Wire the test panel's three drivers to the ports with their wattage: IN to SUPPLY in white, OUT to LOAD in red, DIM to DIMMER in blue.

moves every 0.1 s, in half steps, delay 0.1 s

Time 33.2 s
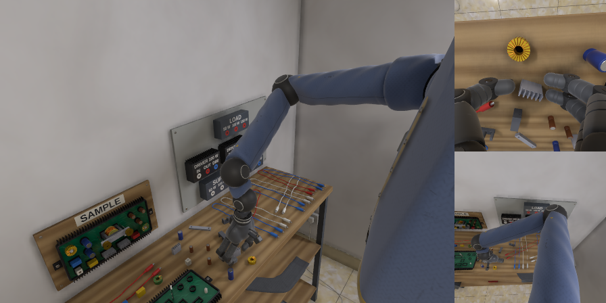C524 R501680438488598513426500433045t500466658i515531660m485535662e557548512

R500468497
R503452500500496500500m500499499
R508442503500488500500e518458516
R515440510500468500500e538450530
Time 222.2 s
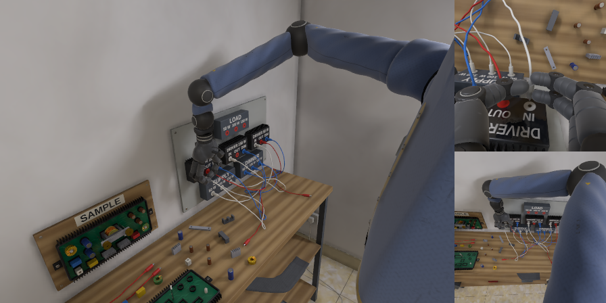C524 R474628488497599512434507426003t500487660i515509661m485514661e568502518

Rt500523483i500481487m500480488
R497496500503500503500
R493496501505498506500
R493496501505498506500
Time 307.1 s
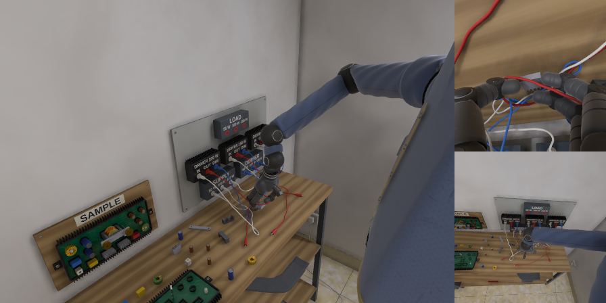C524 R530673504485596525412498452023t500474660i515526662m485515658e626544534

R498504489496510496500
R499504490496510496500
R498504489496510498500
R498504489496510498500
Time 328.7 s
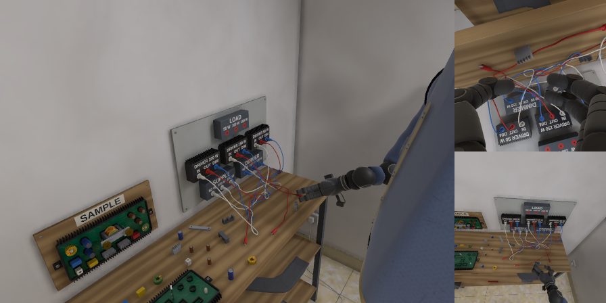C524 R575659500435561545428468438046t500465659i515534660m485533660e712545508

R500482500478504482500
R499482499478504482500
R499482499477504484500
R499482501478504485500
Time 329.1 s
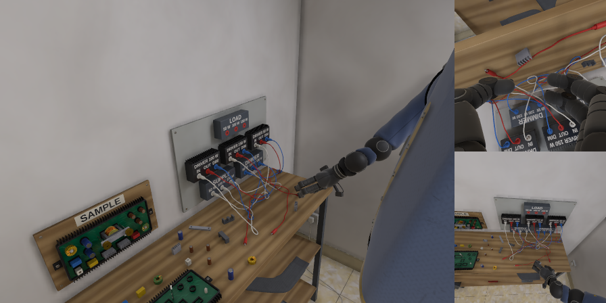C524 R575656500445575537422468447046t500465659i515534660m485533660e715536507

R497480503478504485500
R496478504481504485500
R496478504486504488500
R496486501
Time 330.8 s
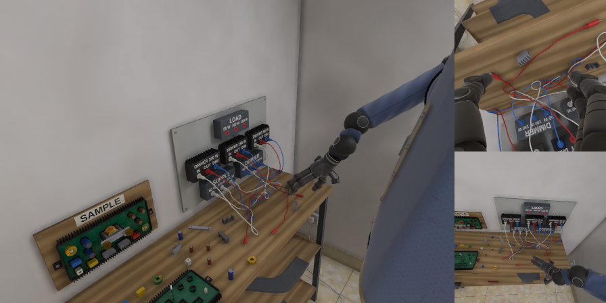C524 R575652501454585527417470454148t500414678i515585679m485585679e712535509

hold
Rt500502500i500499500m500499500
R497496497499502499500t500511500i500488500m500489500
R496498498496506498500t500512500m500489500
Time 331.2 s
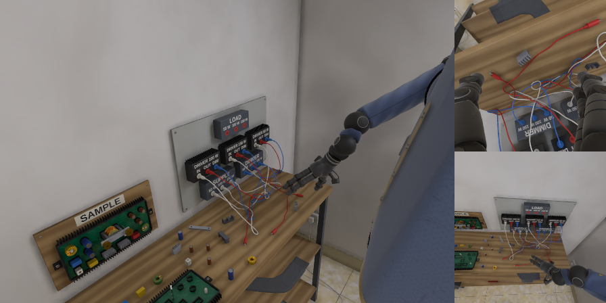C524 R575652501454585527416470454152t500410677i515588679m485588679e712535509

R494500500493510495500t500511499i500490499m500490499
R494500500492514494500t500508499i500490499m500490499
R493498501490516495500t500506500i500489500m500489500
R493500501492516497500t500506500i500488500m500489500
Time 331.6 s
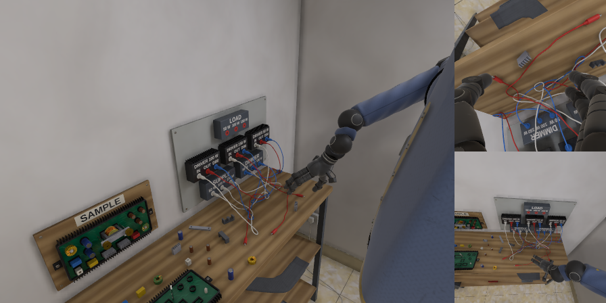C524 R574653502460588526411470465124t500425677i515571678m485571678e708539512

R494502500490516495500t500506500i500488500m500488500
R494502500492516494500t500507500i500488500m500489500
R493500501492514494500t500508500i500488500m500488500
R494502500492514494500t500508500i500488500m500488500
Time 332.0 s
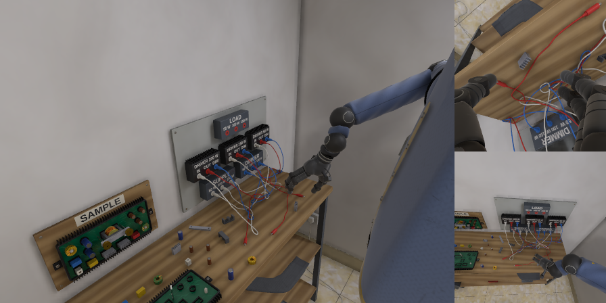C524 R573654502465590525408470476105t500432677i515558678m485559678e704543514

R494504500490516495500t500509500i500488500m500488500
R493504501490516495500t500509500i500488500m500488500
R494504503492516494500t500509500i500488500m500488500
R494504500492516494500t500509500i500488500m500488500
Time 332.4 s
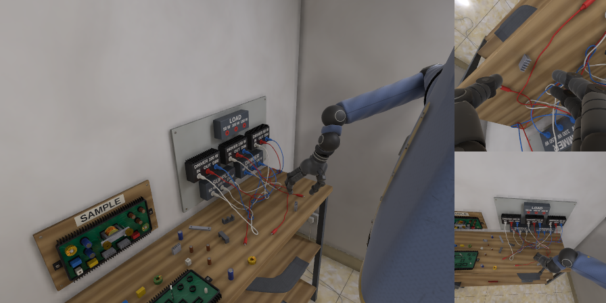C524 R572655503470593522405472489080t500442677i515544678m485545678e698547517

R496504498492514494500t500510500i500488500m500488500
R494504500493514495500t500512500i500488500m500488500
R496506498490516495500t500512500i500488500m500488500
R497508500490516495500t500512500i500495500m500494500
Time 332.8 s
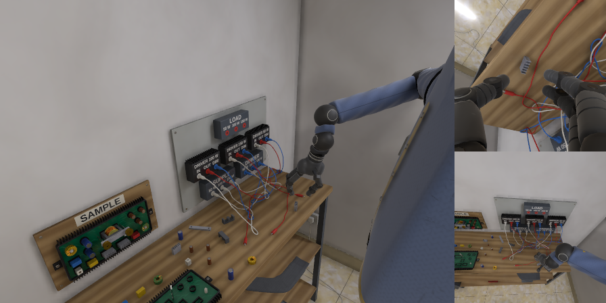C524 R571657504476595519403475501053t500455677i515530678m485531678e692550519

R496508501490514495500t500512500i500495500m500494500e484504506
R494508500492514494500t500512500i500496500m500496500e478506509
R494508500493516495500t500512500i500497500e480504508
R497510500492516497500t500503499i500496499m500496499e486508502
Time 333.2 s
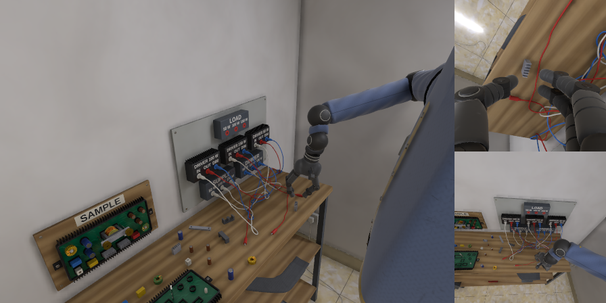C524 R570659504481597514403479514032t500470677i515524678m485524678e688552521

R497508500490516495500t500501500i500499500m500499500e490508504
R499510499490514495500t500502500i500499500m500498500
R496510501490514495500t500507499i500497499m500497499
R496512498490516495500t500501500i500501500m500501500
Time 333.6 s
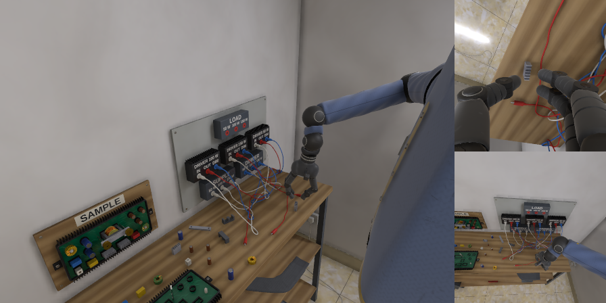C524 R570662505485598509405483526026t500474677i515522678m485522678e684554522

R497510500493514495500t500501500m500501500
R499508499494510497500
R499502499496506498500
R500498497
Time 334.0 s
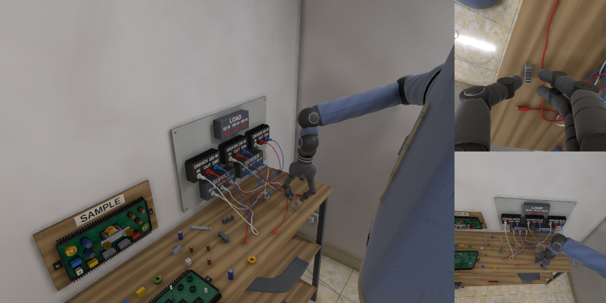C524 R569665505489599504408488536024t500476676i515522678m485522678e681556523

hold
hold
R500508497
R500520497
R500534497501498499500
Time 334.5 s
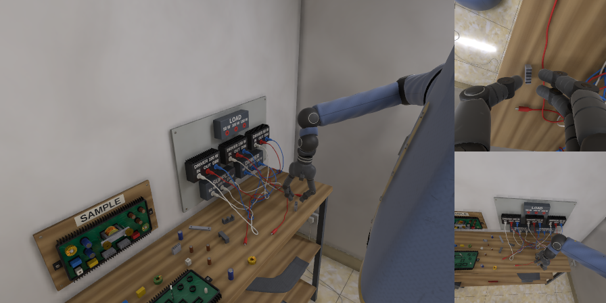C524 R569666505489599504408488537024t500476676i515523678m485522678e680557523

R500540497
R500536497500498500500
R500524497
R501510499
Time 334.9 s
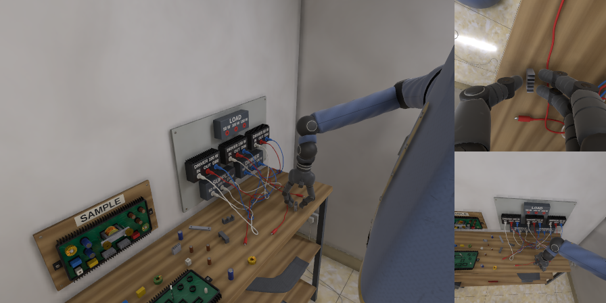C524 R569675505489599504407489535024t500476676i515523678m485522678e679561523

R501502499501500501500
hold
hold
R497496497t500504500i500496500m500496500
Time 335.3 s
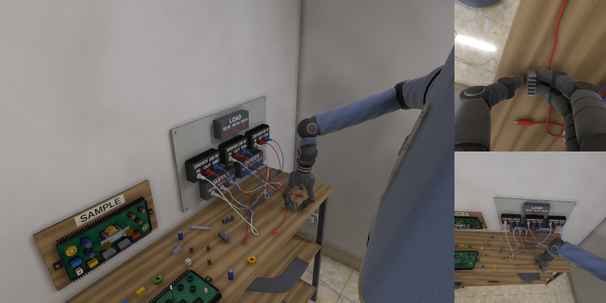C524 R570676505489599505407488535024t500476676i515523678m485522678e680561522

hold
Rt500505500i500496500m500495500
Rt500505500i500496500m500495500
Rt500504500i500496500m500495500
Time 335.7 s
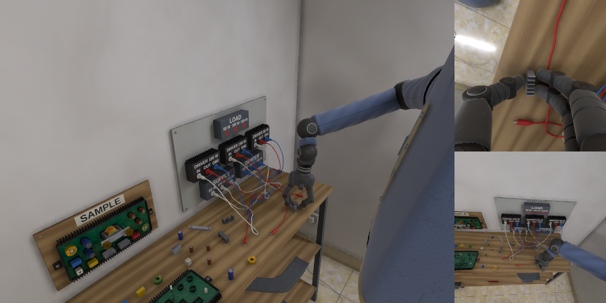C524 R569676505489599505407488535015t500481676i515519678m485518678e679561522

Rt500505500i500496500m500495500
Rt500502500i500495500m500495500
Ri500499500m500499500
Rt500504498i500498499m500497498
Rt500507497i500496498m500495498
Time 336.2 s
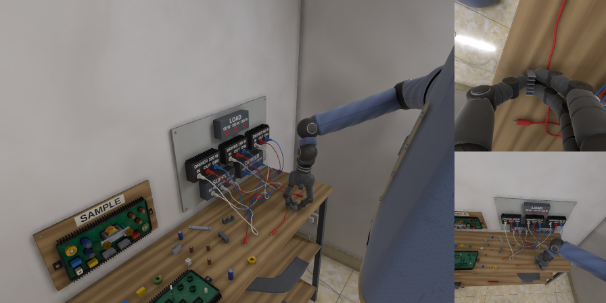C524 R569676505489599505407488535009t500483677i515516678m485514679e680561522

Rt500508496i500495497m500494497
Rt500508497i500494498m500494498
R500494497
R500486497
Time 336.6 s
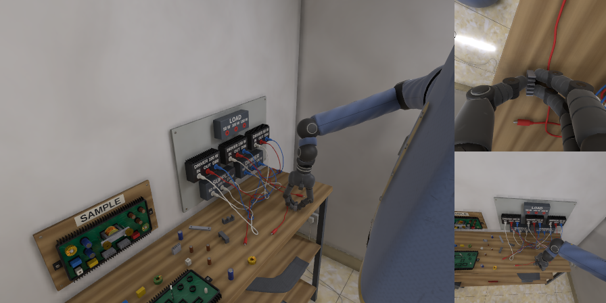C524 R569676505489599505407488535008t500484676i515515677m485514678e679561522

R497476497
R492462497
R486450497501502501500
R477446496505508506500
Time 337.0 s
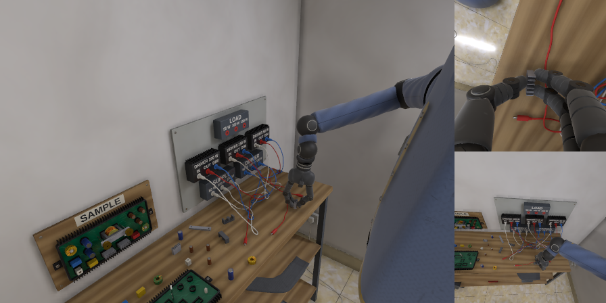C524 R569671505488599505407488535008t500484676i515515678m485514678e679560523

R470448495507516510500
R469454493509518513500
R469462496511520515500
R469468496512522516500
